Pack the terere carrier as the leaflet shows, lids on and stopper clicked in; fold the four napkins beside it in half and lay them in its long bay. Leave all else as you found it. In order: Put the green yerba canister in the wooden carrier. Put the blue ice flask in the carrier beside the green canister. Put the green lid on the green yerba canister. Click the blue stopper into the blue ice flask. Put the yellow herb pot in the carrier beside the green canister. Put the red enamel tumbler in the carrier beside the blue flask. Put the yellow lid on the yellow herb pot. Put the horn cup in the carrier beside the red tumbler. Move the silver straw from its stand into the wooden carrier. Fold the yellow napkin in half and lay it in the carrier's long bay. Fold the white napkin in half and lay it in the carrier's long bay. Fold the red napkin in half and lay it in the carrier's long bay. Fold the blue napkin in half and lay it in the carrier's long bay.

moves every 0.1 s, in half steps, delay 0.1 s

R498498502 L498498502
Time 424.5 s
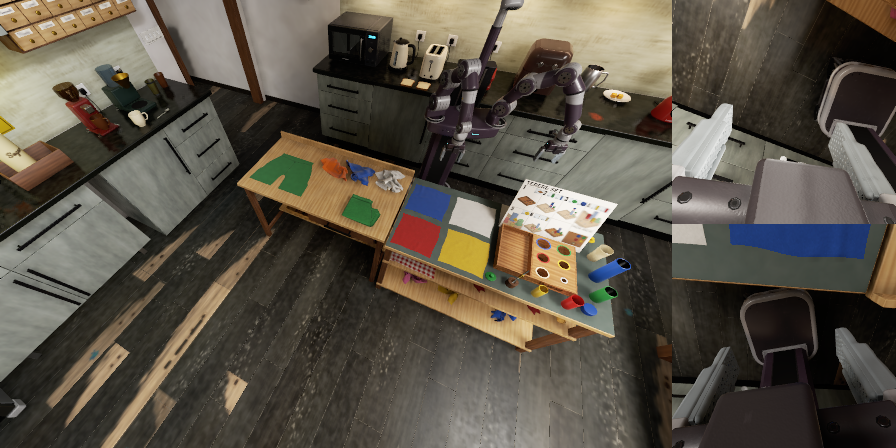C555 R668770559500600501402500520094e662652592 L810769551500600500402500520094e781656580

E510498
E534492
E568484
E600477
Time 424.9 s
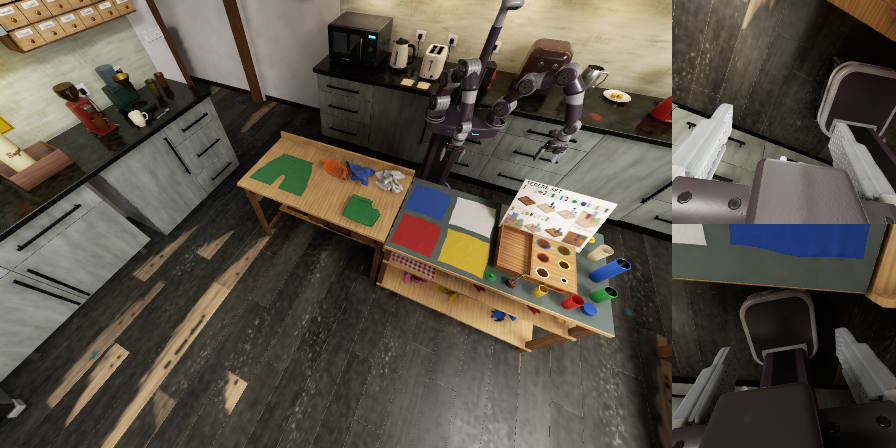C555 R668770559500600501402499520094e662652592 L810769551500600500402500519094e781656580

E622472
E629470
E618472
E592478
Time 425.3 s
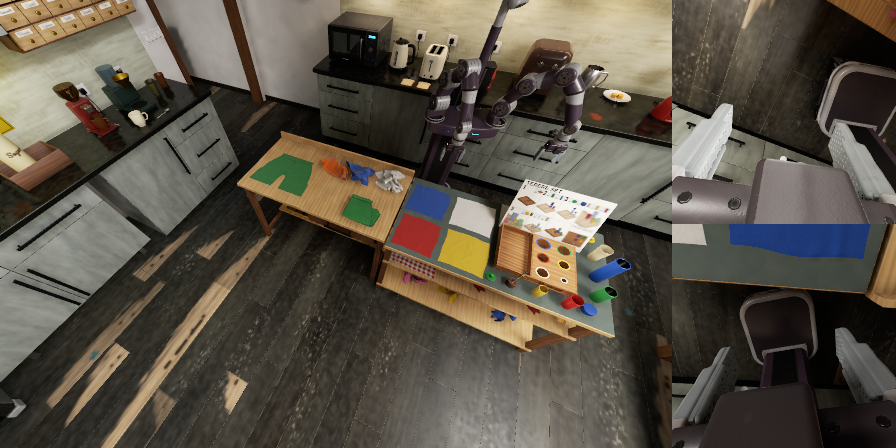C555 R668770559500600501402499520094e662652592 L810769551500600500402500519094e781656580

E556487
hold
hold
hold
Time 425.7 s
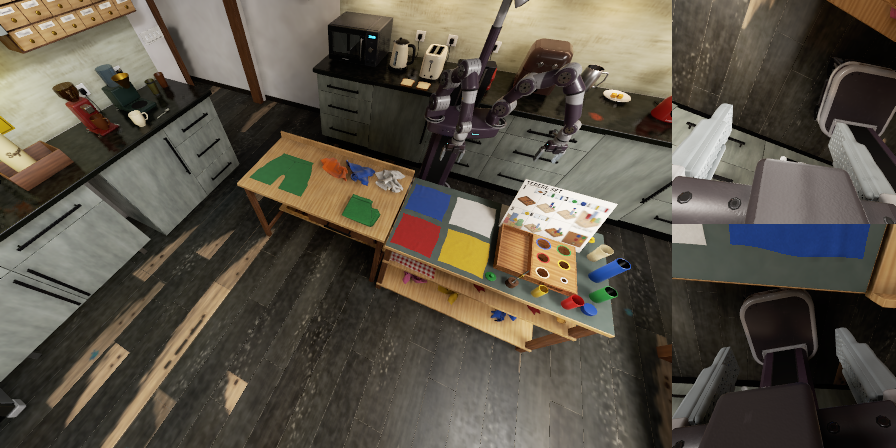C555 R668770559500600501402499520094e662652592 L810769551500600500402500519094e781656580

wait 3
E498500
E487500
E467499
E442499
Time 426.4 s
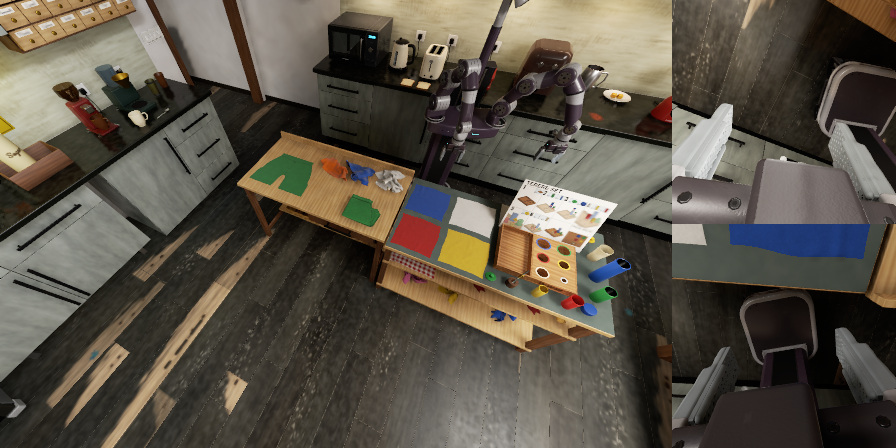C555 R668770559500600501402499520094e662652592 L810769551500600500402500519094e781656580

E415498
E389498
E366497
E348496
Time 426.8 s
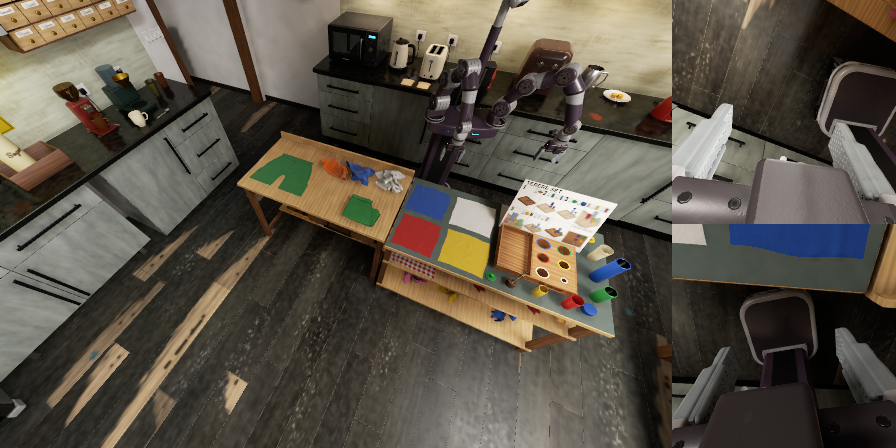C555 R668770559500600501402499520094e662652592 L810769551500600500402500519094e781656580

E334496
E325496
E321496
E323496
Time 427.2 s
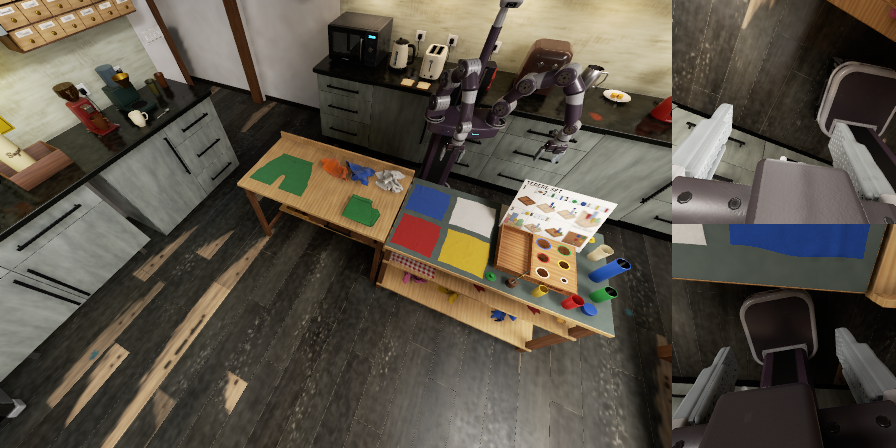C555 R668770559500600501402499520094e662652592 L810769551500600500402500519094e781656580

E330496
E343497
E360497
E382497
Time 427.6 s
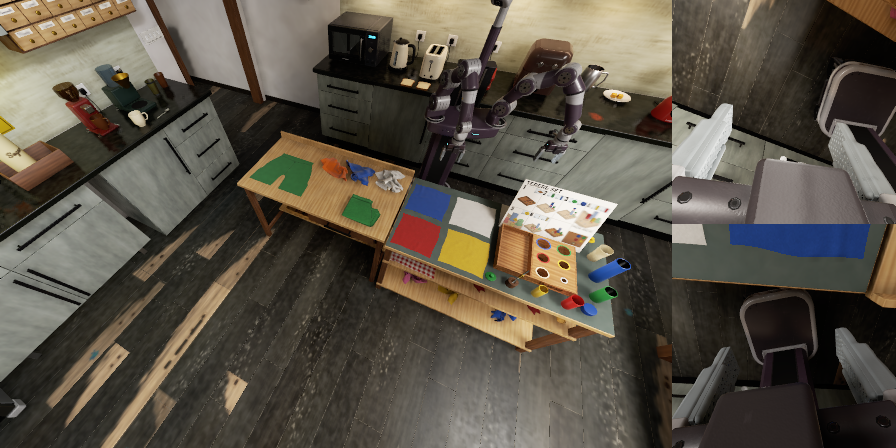C555 R668770559500600501402499520094e662652592 L810769551500600500402500519094e781656580

E406498
E434499
hold
hold
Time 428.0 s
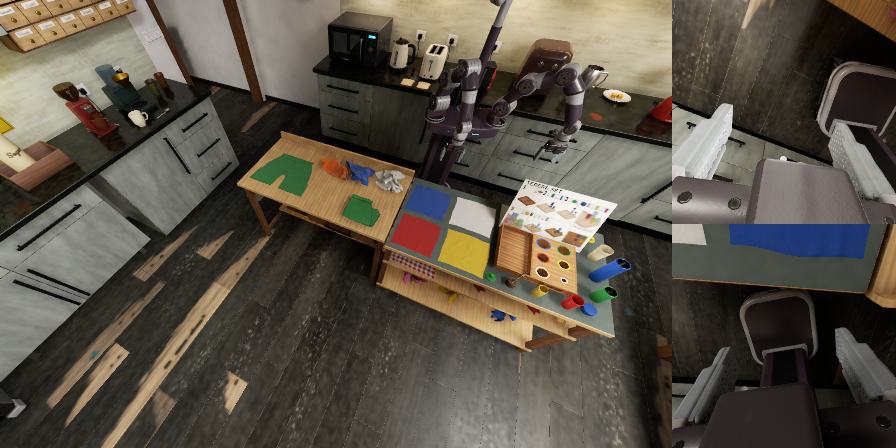C555 R668770559500600501402499520094e662652592 L810769551500600500402500519094e781656580

hold
hold
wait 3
L498496502
R498490502e500492500 L498488502e500490500
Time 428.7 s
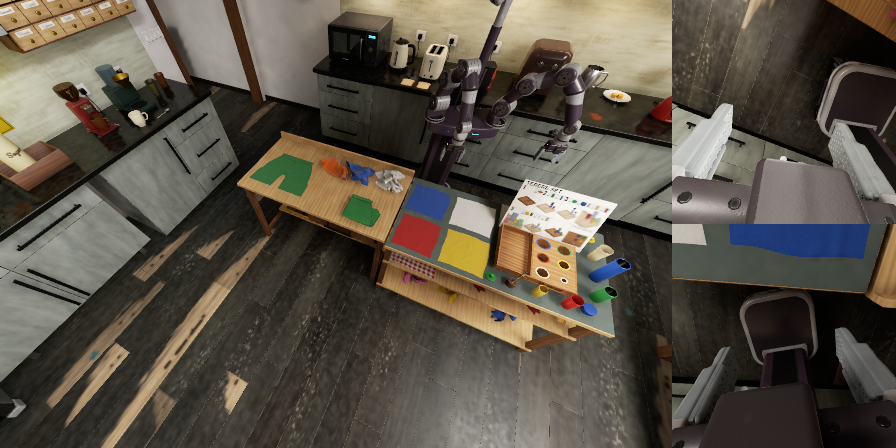C555 R668770559500600501402499520094e662652592 L810769551500600500402500519094e781656580

R498476502e500478500 L498476502e500478500
R498462502e500464500 L500462504e500464500
R500452504e500454504 L500450504e498456504
R500448502e499452506 L498446502e496452503
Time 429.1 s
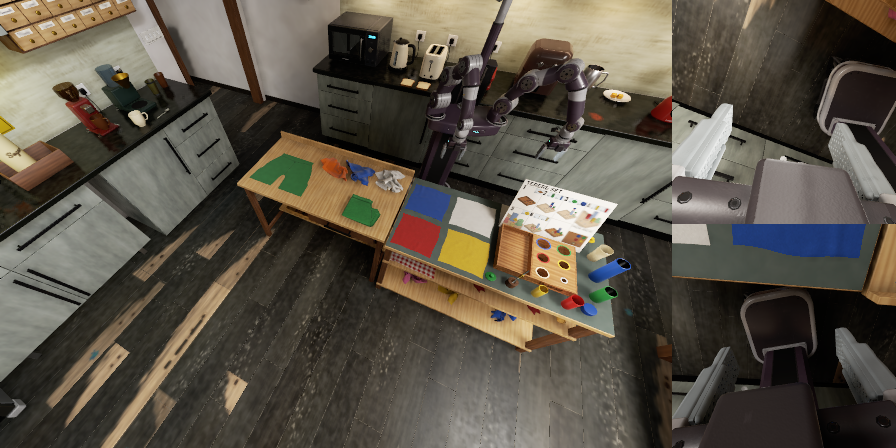C555 R668765559500600501402499520094e662648593 L810763551500600500402500519094e780652580

R500450502e499454506 L498448502e498454502
R498454502e500456502 L500454502e500456500
R498458502e500458498 L500458502e502458500
R498458502e500458498 L498456502e500458500
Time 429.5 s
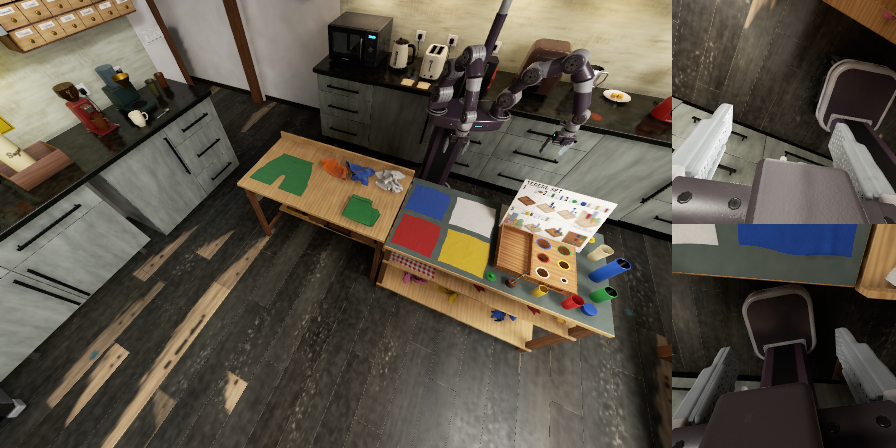C555 R668754559500600501402499520094e662638594 L810753551500600500402500519094e780642581

R498456502e500458500 L498454502e500458500
R498458504e500458500 L498456502e500458500
R498458504e500458498 L498458502e500460500
R500462502e500460496 L498460502e502460498
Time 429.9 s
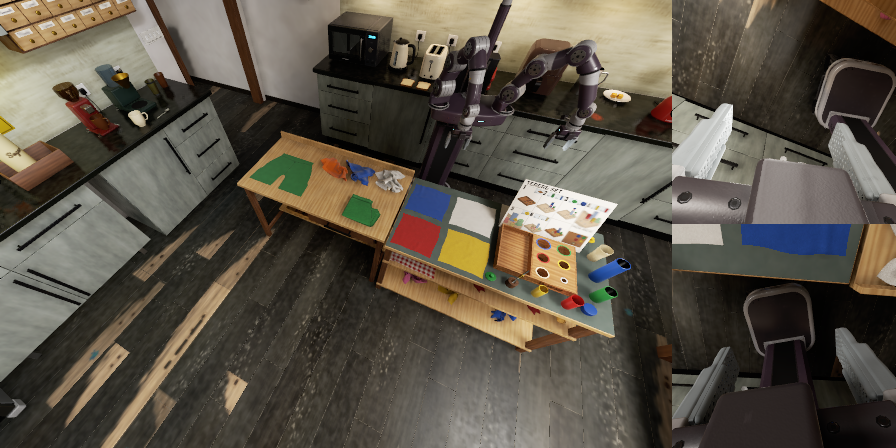C555 R668745559500600501402499520094e662629594 L810744551500600500402500519094e780633581

R500470502e501466490 L500468502e507464495
R498484502 Le505480495
L498496504
hold
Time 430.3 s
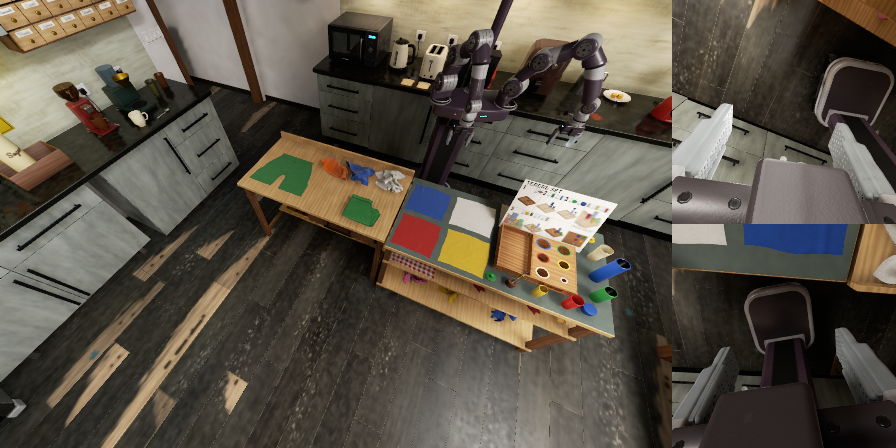C555 R669741559500600501402499520094e662622592 L810740551500600500402500519094e781626580

hold
hold
hold
B499496499
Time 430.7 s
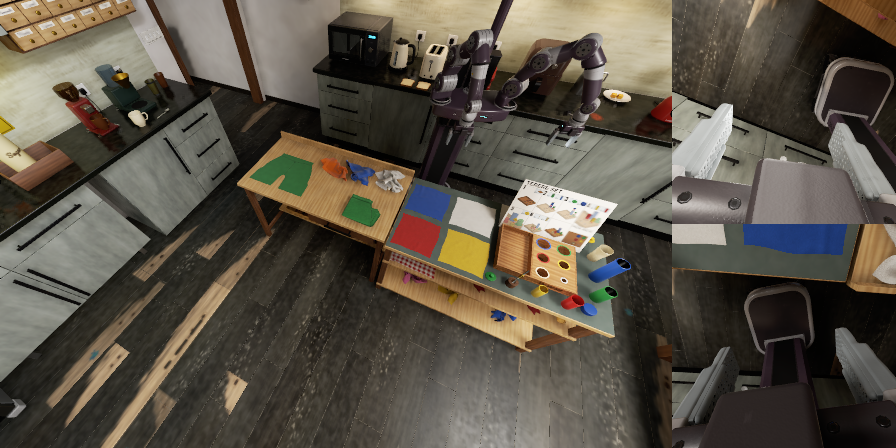C555 R668740559500600501402500520094e662622592 L810739551500600500402500519094e781626580

B497489496
B494480492
B490470488
B487461485
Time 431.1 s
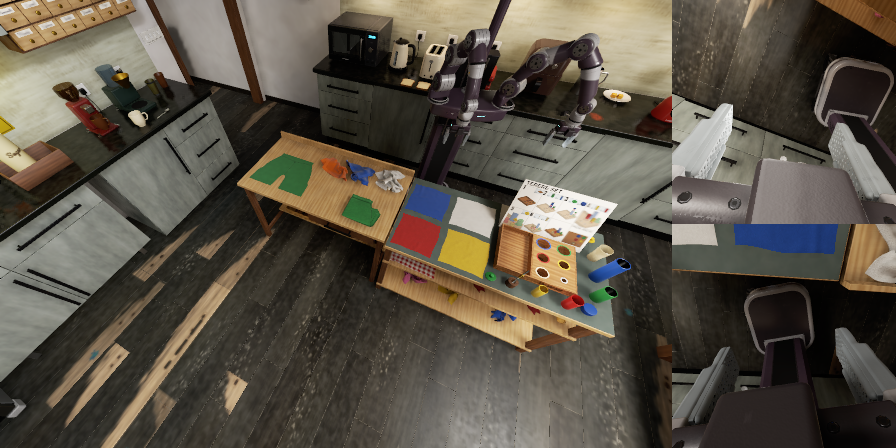C555 R662740562499600501402499521094e658622595 L804740552500600500402500521094e776626581

L493494505 B485453482
B483447479
B481442477
B480438476
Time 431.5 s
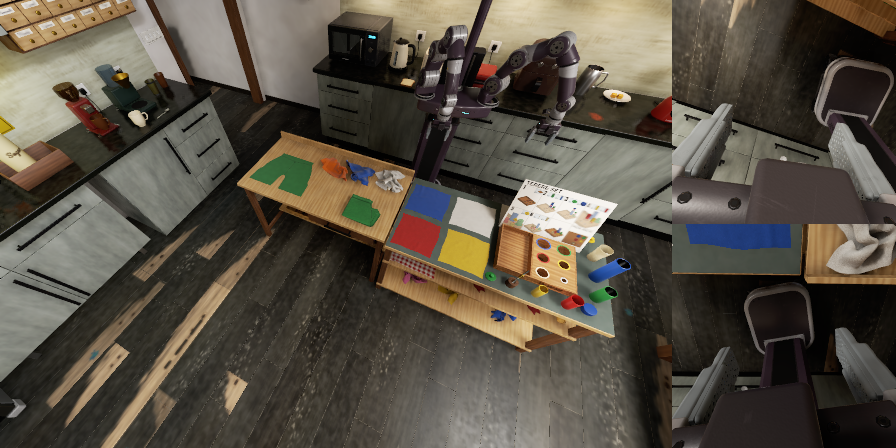C555 R639740576500600501404499527094e638622608 L779739558500600500404500527094e755626588

B479435475
B478433474
B478433474
B479434475
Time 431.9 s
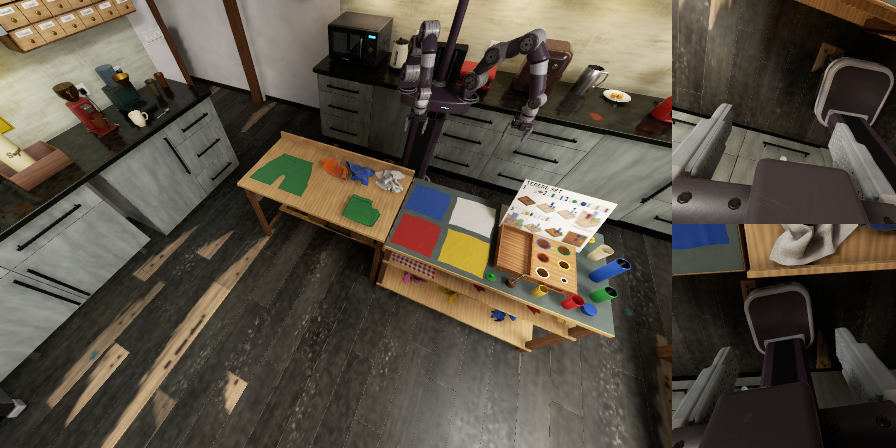C555 R609740596500600501406500534094e611622627 L748739567500600500406500534094e727626599

B480437476
B481442477
B483448479
B485454482
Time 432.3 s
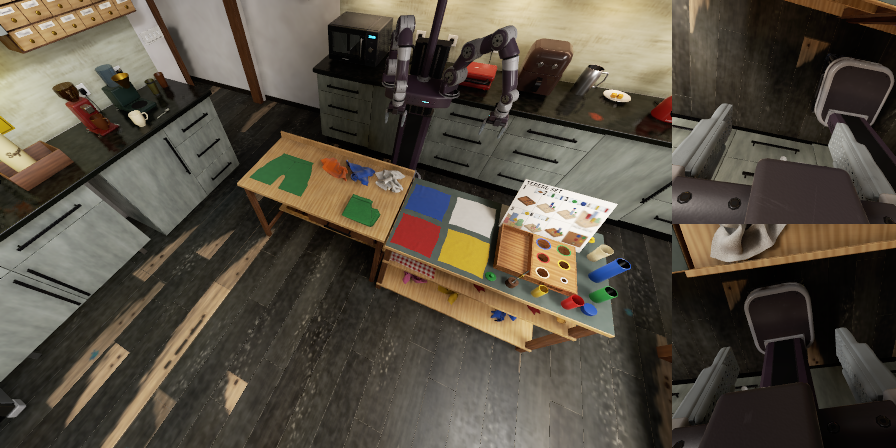C555 R582740616500600501409500540094e587622648 L719739578501600500408500540094e700627611

B487461485
B490470488
B494479492
B497489496
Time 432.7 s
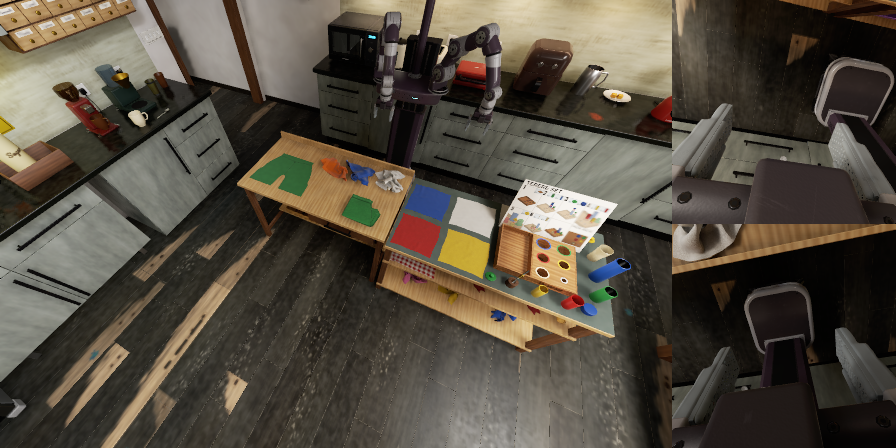C555 R568740630500600500410500544094e572622662 L703739586501600500410501544094e683627620

B499496499
B500497500
B500493500
B500488500
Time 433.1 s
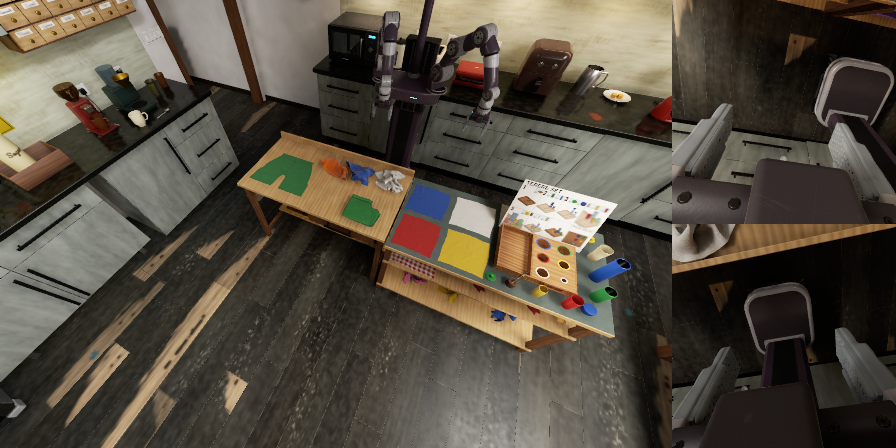C555 R566740630500600501411499545094e569622665 L701740586500600500410500544094e680627622

B500484500
B500480500
B500476500
B500473500
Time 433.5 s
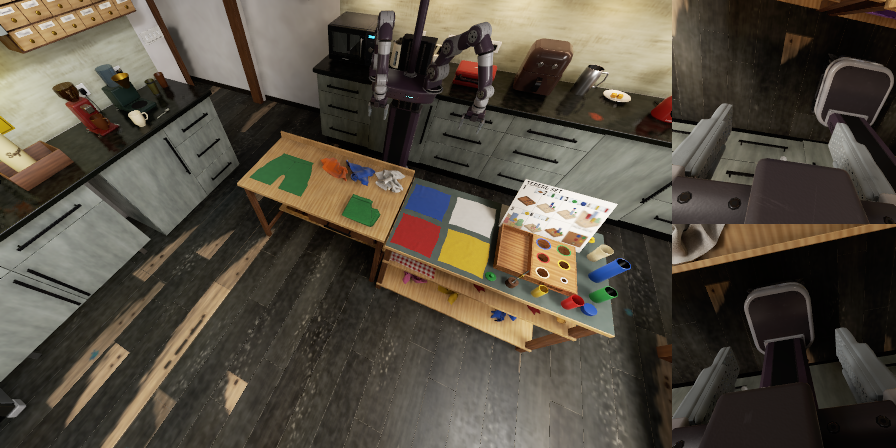C555 R559740634500600501411500545094e563622668 L694739590500600500410500544094e674626625

B500469500
B500465500
B500461500
B500458500
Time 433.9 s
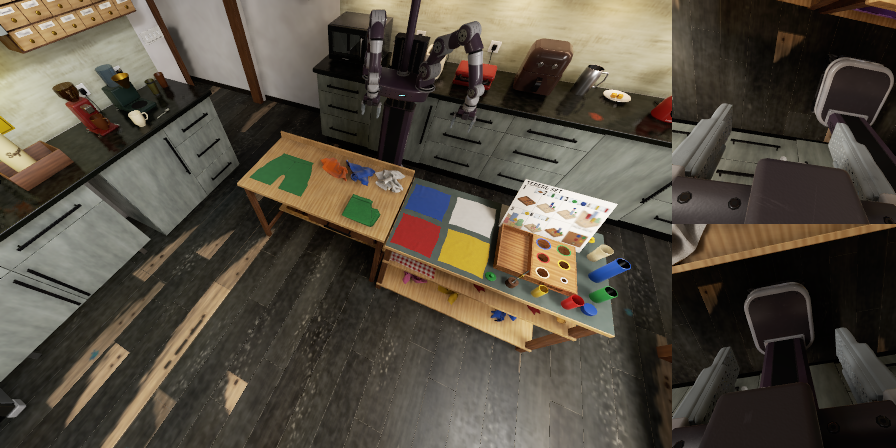C555 R547740640500600501411499545094e551622673 L682739596500600500410500544094e662626631

B500454500
B500451500
B500448500
B500445500
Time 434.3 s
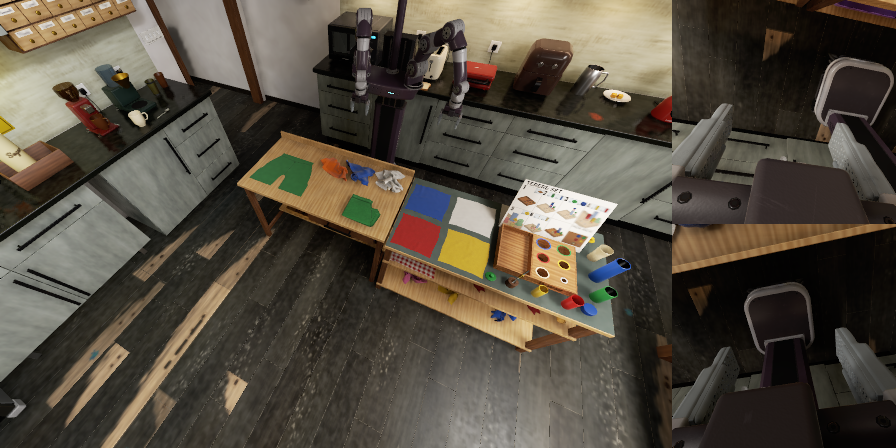C555 R529740649500600501411499545094e534622682 L664739605500600500410500544094e645626639

B500442500
B500439500
B500437500
B500435500
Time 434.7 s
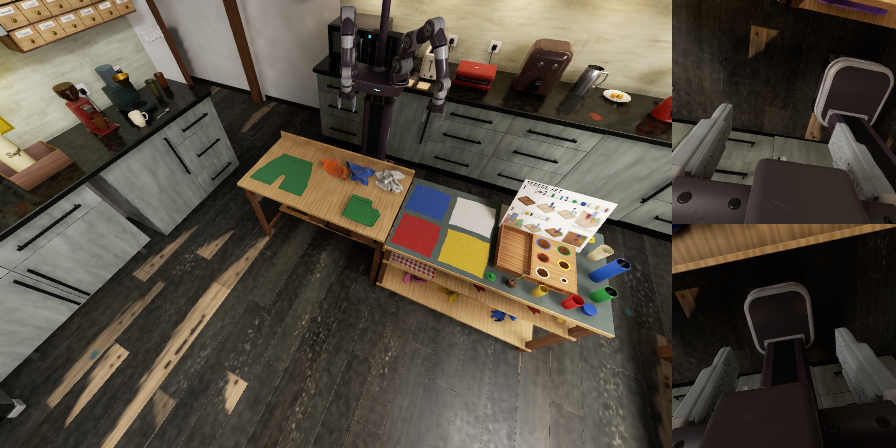C555 R507740660500600501411499545094e513622693 L642739616500600500410500544094e624626650

B500433499
B500430499
B500428500
B500427500
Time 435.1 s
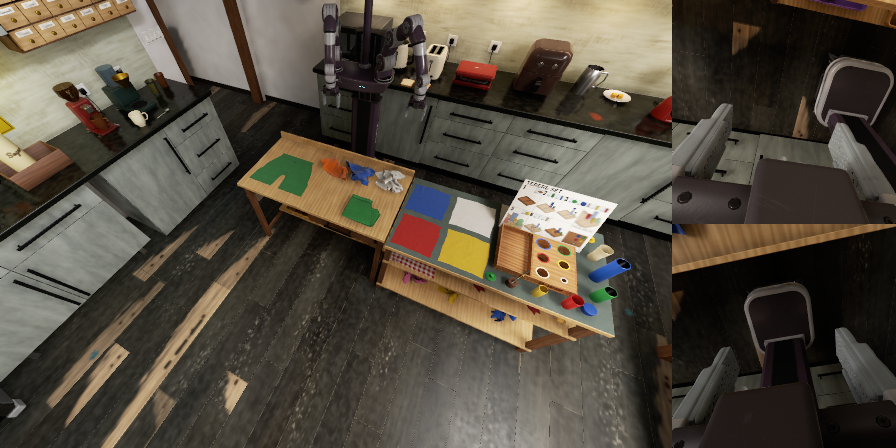C555 R481740673500600501411499545094e487622706 L616739629500600500410500544094e598626663

B500426500
B500425500
B500424500
B500423500
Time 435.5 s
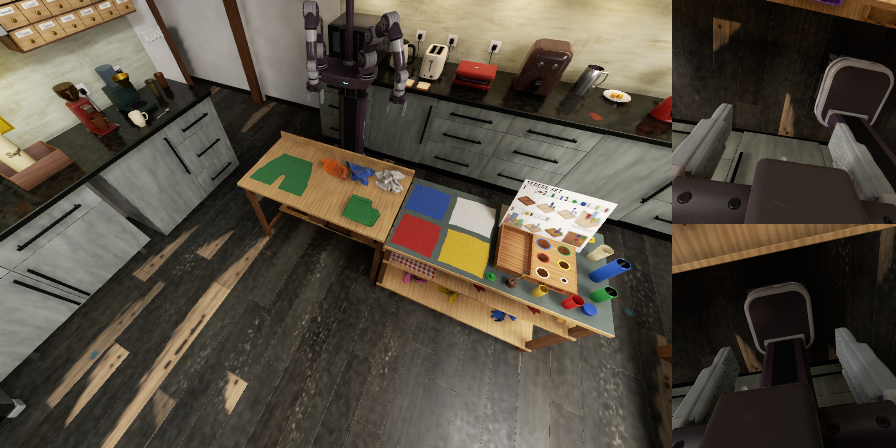C555 R453740688500600501411500545094e459622720 L587739643500600500410500544094e570626677

B500422500
B500422500
B500422500
B500422500
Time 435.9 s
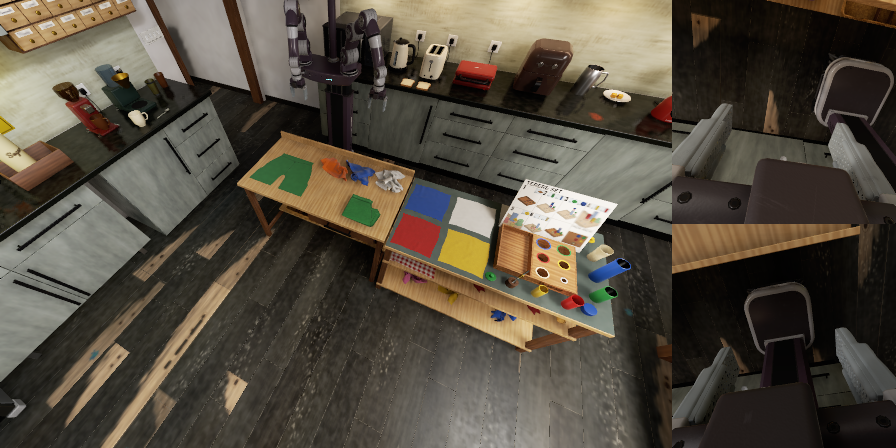C555 R423740703500600501411500545094e430622735 L558739658500600500410500544094e540626692

B500422499
B500423499
B500424500
B500425500
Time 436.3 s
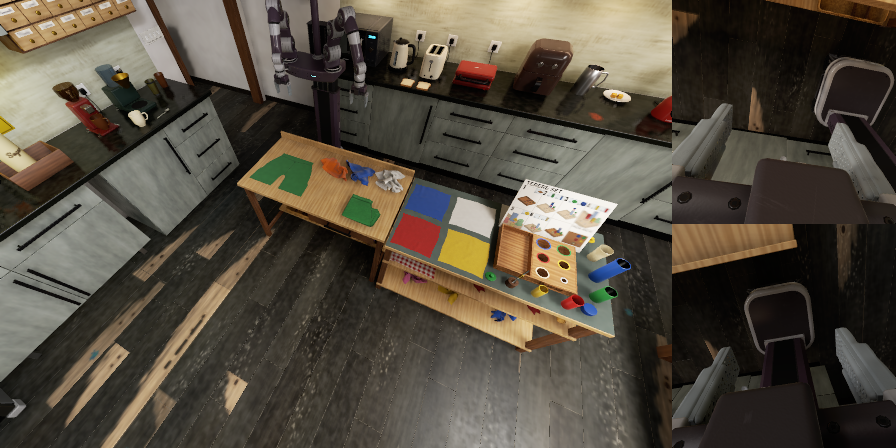C555 R393740718500600501411500545094e400622750 L528739673500600500410500545094e511627707

B500426500
B500427500
B500429500
B500431500
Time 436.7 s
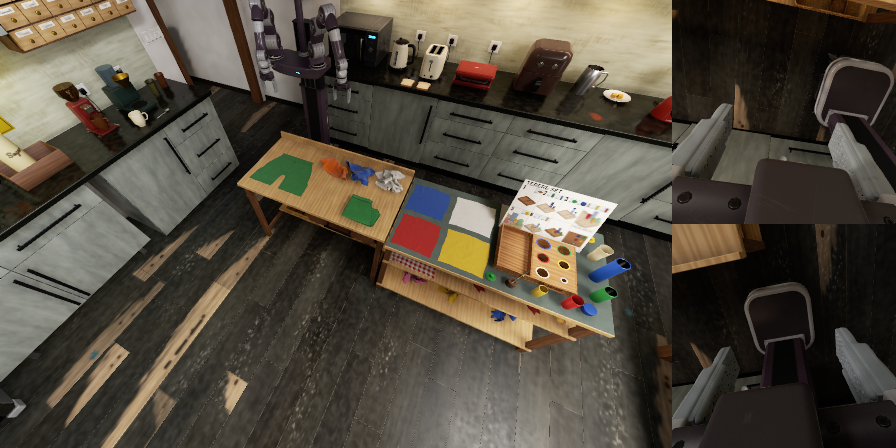C555 R365740732500600501411500545094e372622764 L500739687500600500410500545094e483627721

B500433500
B500435500
B500437500
B500440500
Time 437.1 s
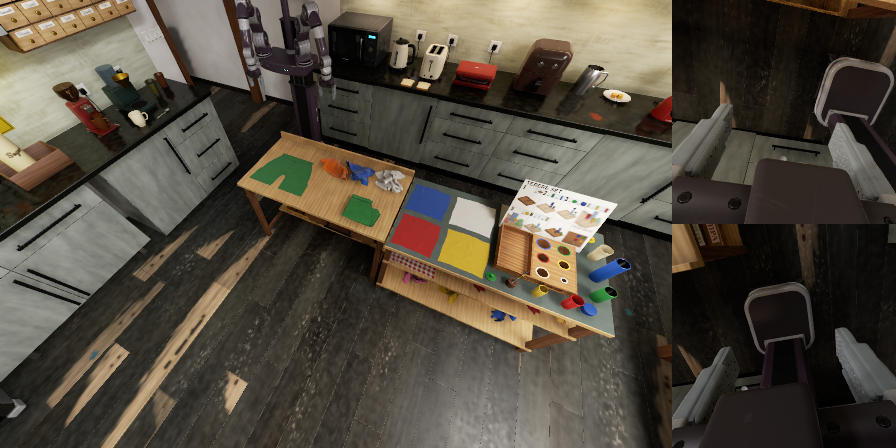C555 R340740745500600501411500545094e346622777 L475739700500600500410500545094e457627734

B500443499
B500445499
B500448500
B500452500
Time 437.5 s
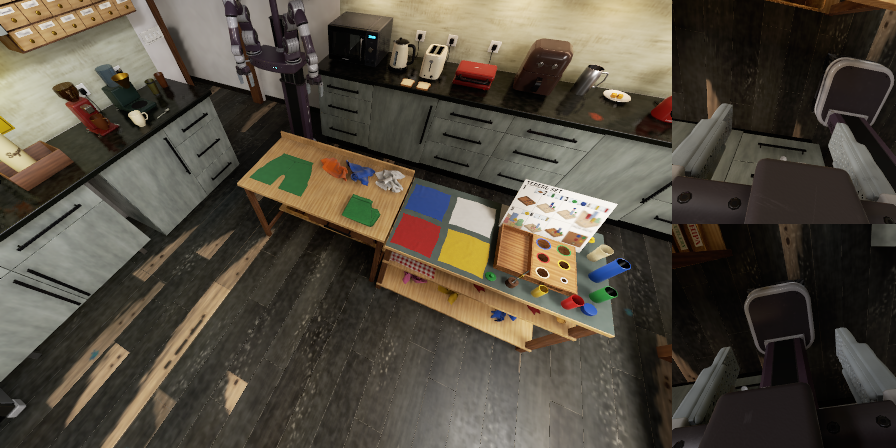C555 R318740756500600501411500545094e324622788 L453739710500600500411500545094e435627745

B500455500
B500458500
B500462500
B500465500
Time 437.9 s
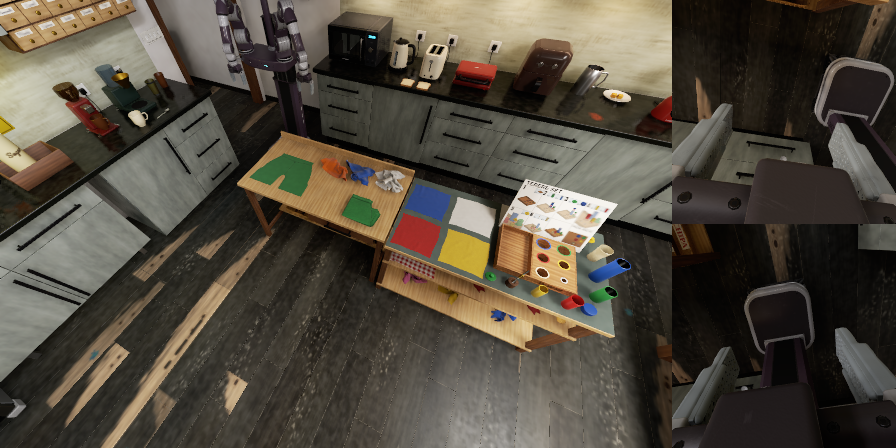C555 R302740764500600501411500545094e307622797 L436739719500600500411500545094e417627754

B500469500
B500473500
B500477500
B500480500
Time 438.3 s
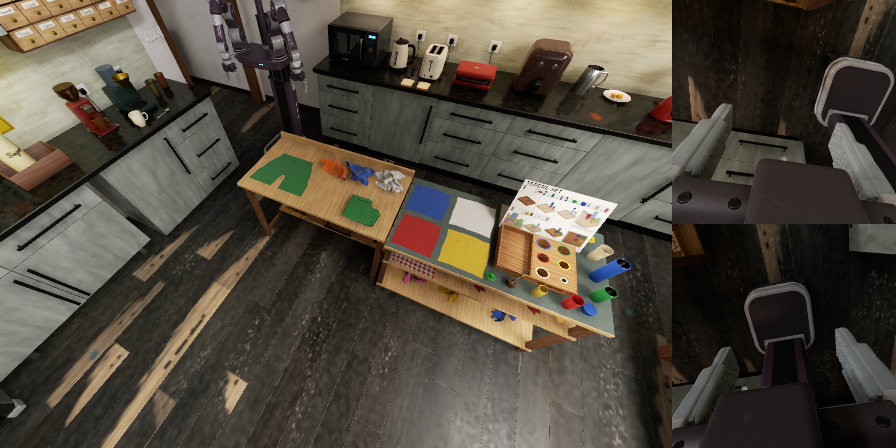C555 R290740770500600501411500545094e295622803 L425739725500600500411500545094e405627760

B500485500
B500489500
B500493500
hold
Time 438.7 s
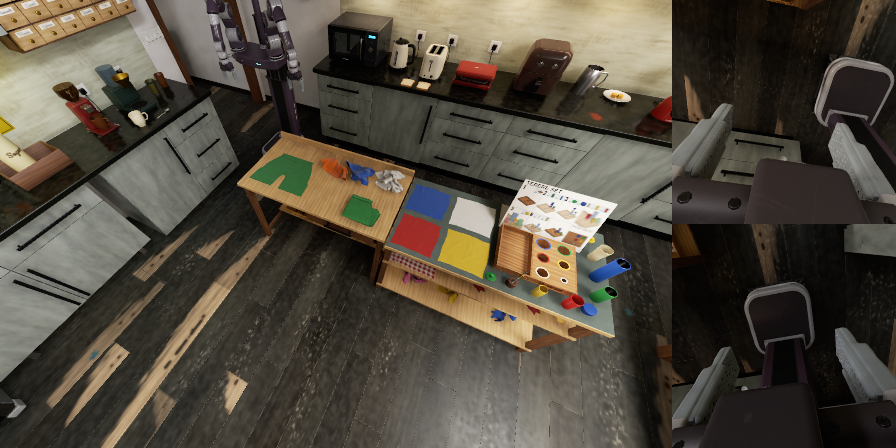C555 R285740773500600501411500545094e288622806 L419739727500600500411500545094e399627763

hold
hold
E505500
E524502
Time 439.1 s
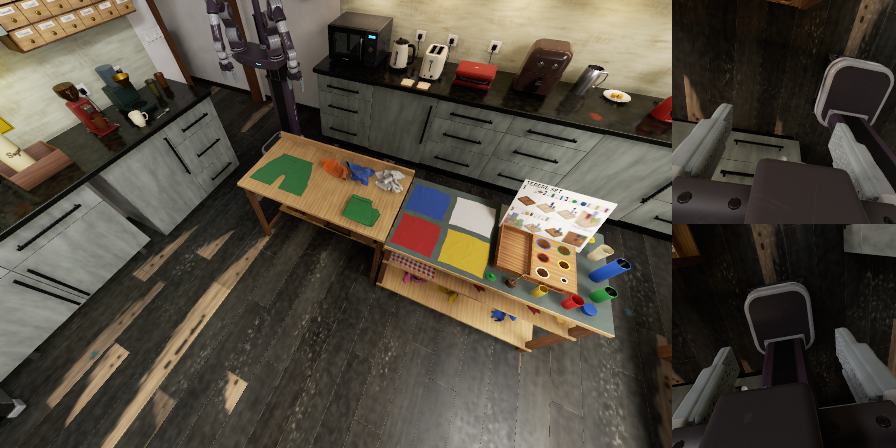C555 R285740772500600501411499545094e288622806 L420739727500600500411500545094e399627763

E553506
E588511
E618514
E640517
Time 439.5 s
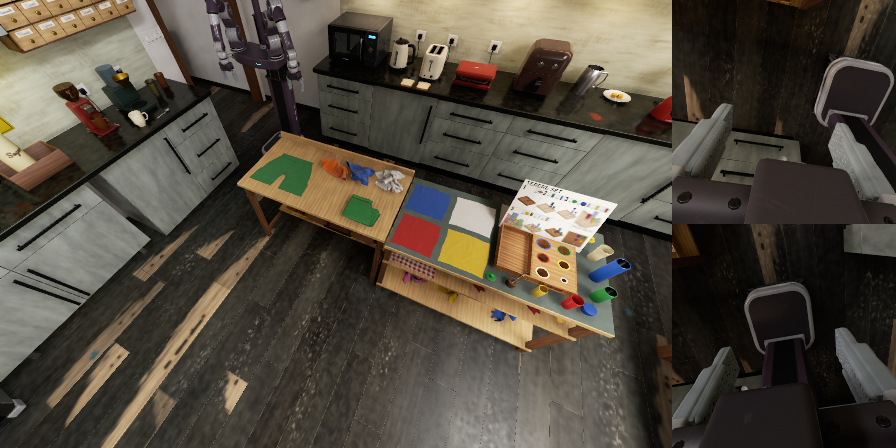C555 R285740773500600501411500545094e288622806 L419739727500600500411500545094e399626763

E651518
E651518
E640517
E618514
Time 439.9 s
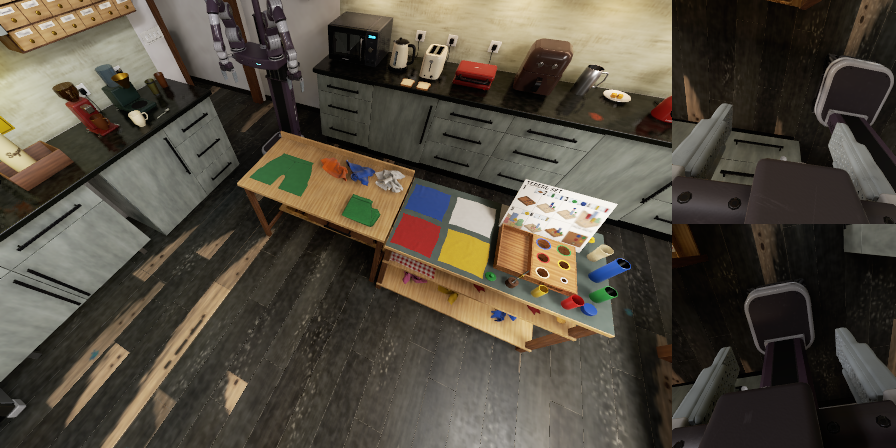C555 R285740773500600501411499545094e288622806 L420739727500600500411500545094e399627763

E586511
E551506
hold
hold
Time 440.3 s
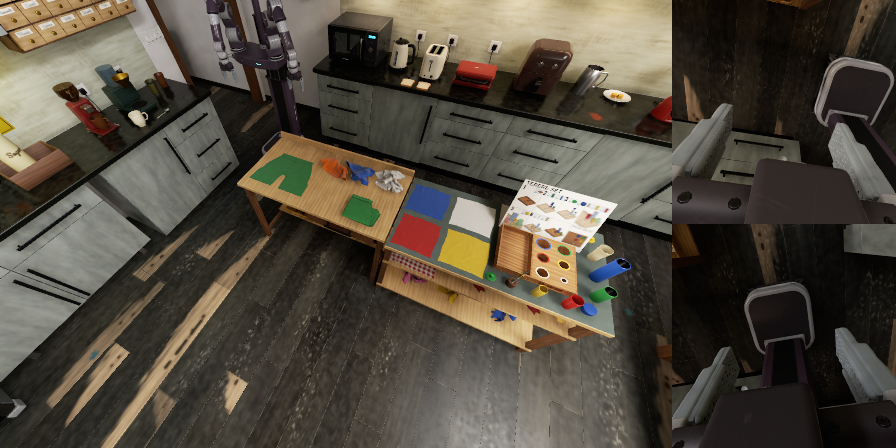C555 R285740773500600501411499545094e288622806 L420739727500600500411500545094e399627763

hold
hold
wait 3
B502500500
B505500500
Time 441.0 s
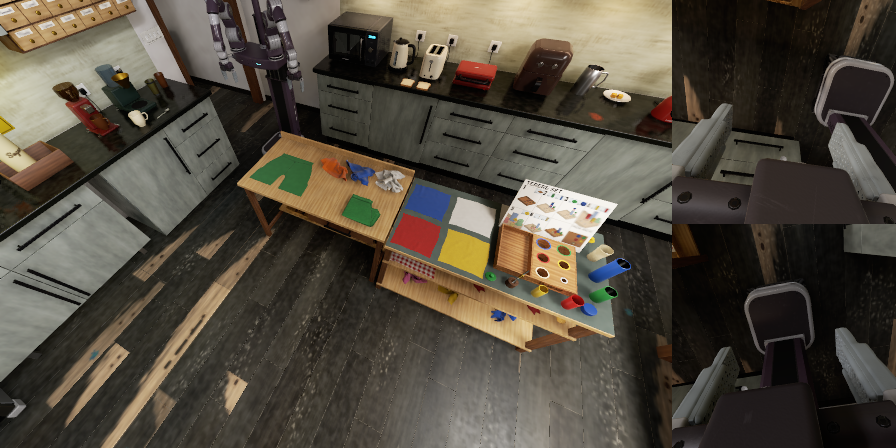C555 R285740773500600501411499545094e288622806 L420739727500600500411500545094e399627763

B508500500
B512500500
B516500500
B519500500
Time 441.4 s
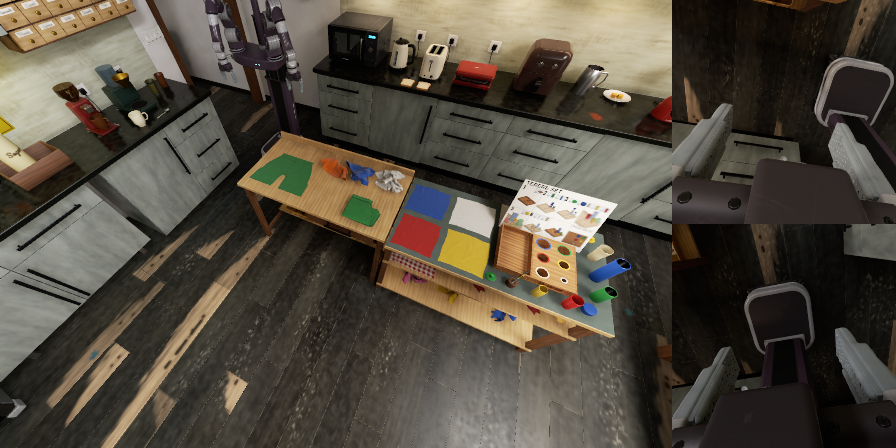C555 R283740769500600501411500545094e286622804 L418739724500600500411500545094e397626761

B522500500
B525500500
B528500500
B531500500
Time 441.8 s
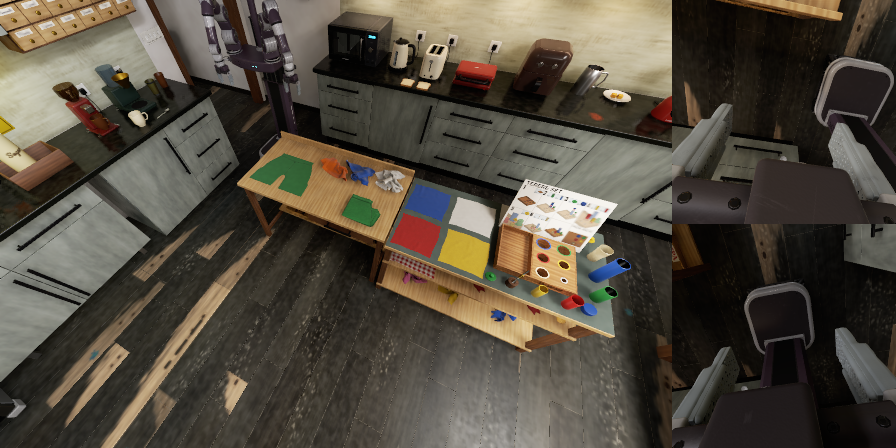C555 R279740760500600501411499545094e282622795 L413739715500600500411500545094e393626752

B535500500
B538500500
B541500500
B544500500
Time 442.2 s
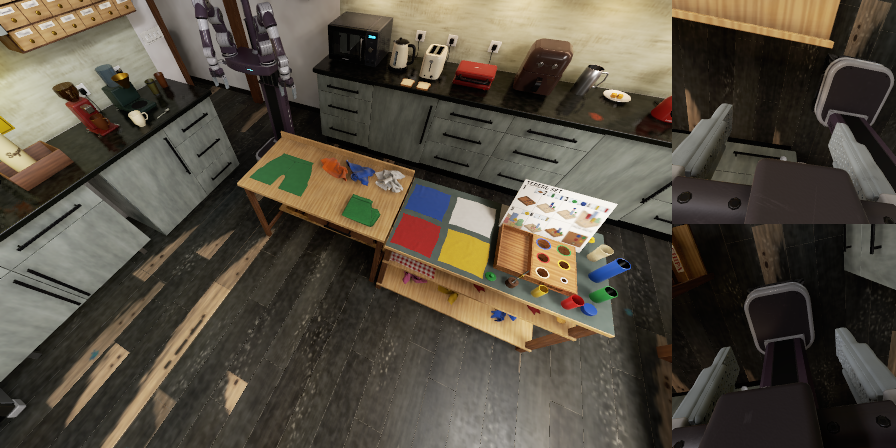C555 R273740749500600501411499545094e276622783 L408739704500600500411500545094e387626740

B546500500
B549500500
B551500500
B554500500
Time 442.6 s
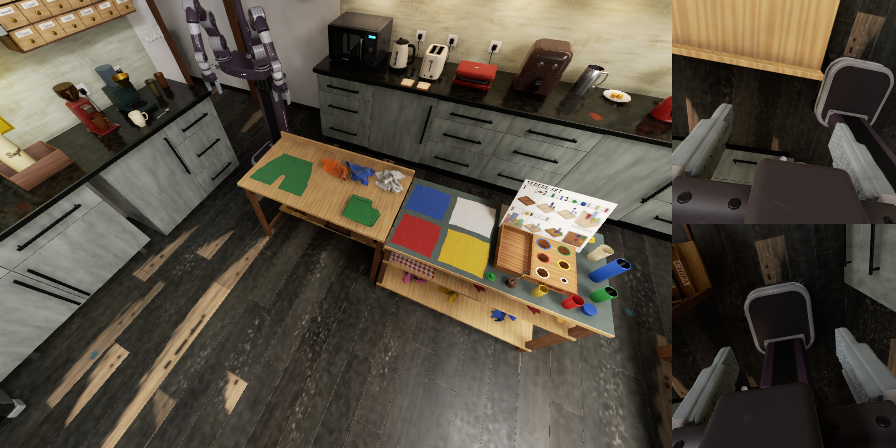C555 R263740729500600501411499545094e267622765 L397739684500600500411500545094e378626722

B556500500
B559500500
B561500500
B563500500
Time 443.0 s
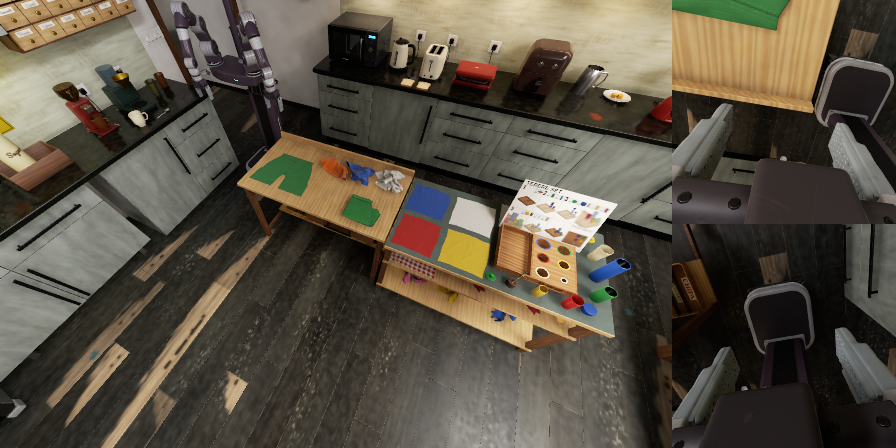C555 R252740707500600501411499545094e256622744 L386739662500600500411500545094e367626701

B564500500
B566500500
B568500500
B569500500
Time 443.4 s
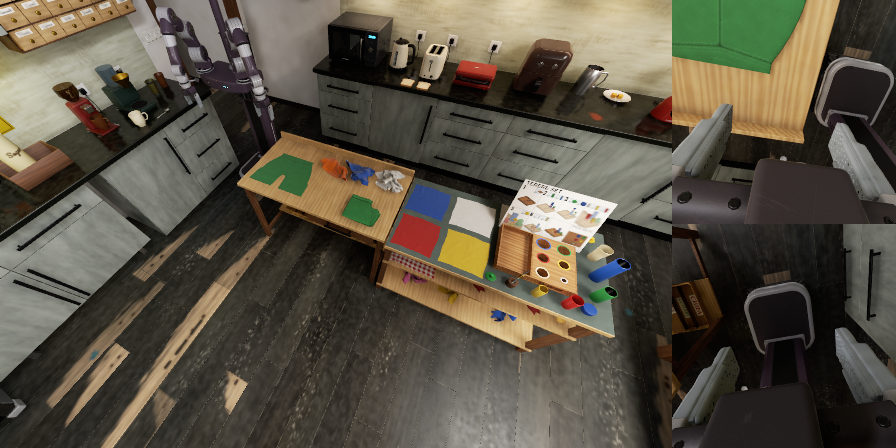C555 R239740683500600501411499545094e244622720 L374739638500600500411500545094e355626677

B570500500
B571500500
B572500500
B573500500
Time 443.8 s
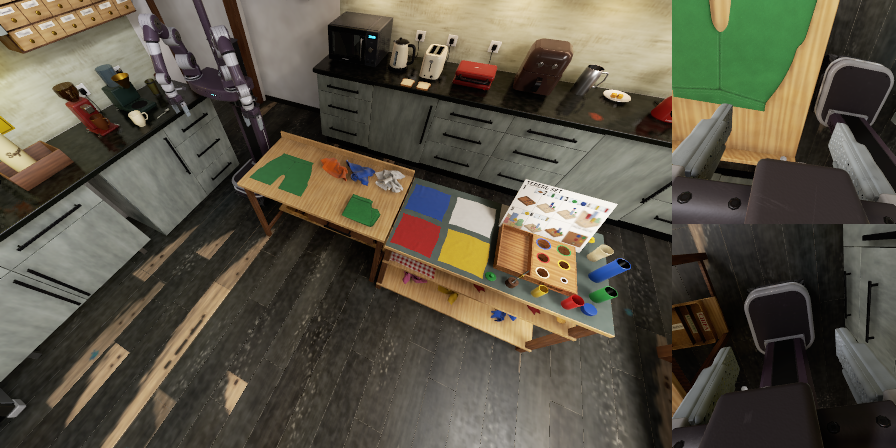C555 R226740656500600501411499545094e230622693 L360739611500600500411500545094e341626650

B574500500
B575499500
B575499500
B575500500
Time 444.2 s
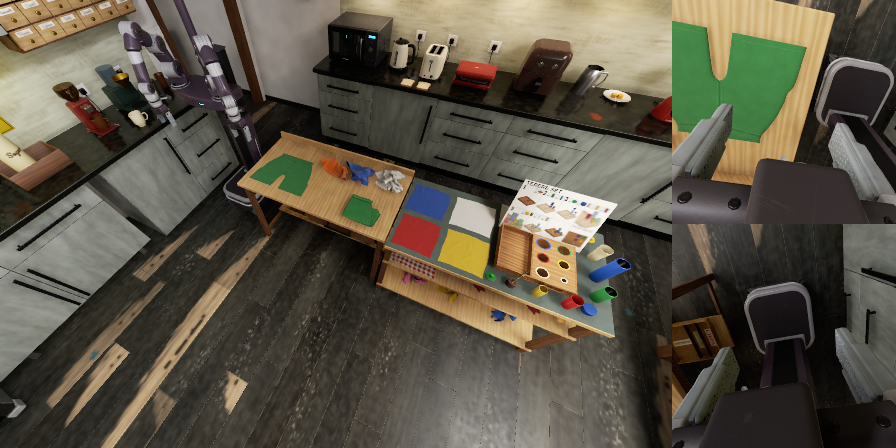C555 R211740628500600501411499545094e216622665 L346739583500600500411500545094e327626622

B575501500
B575500500
B575500500
B574500500
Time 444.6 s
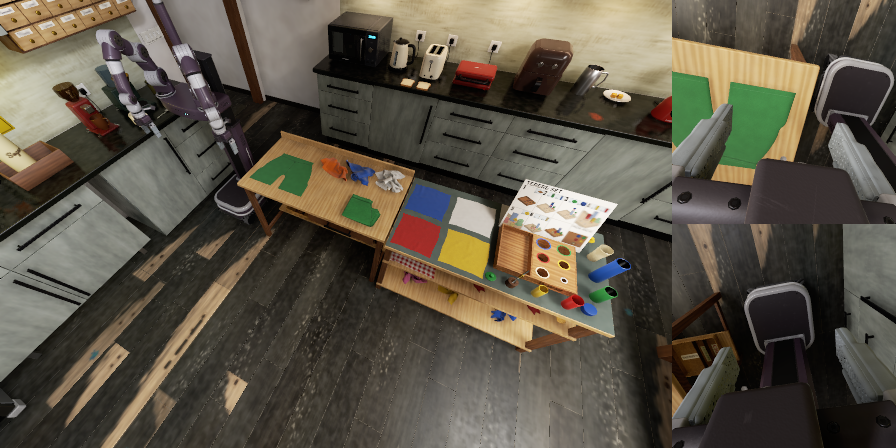C555 R197740599500600501411499545094e202622637 L332739554500600500411500545094e312627594

B573500500
B573500500
B572500500
B571500500
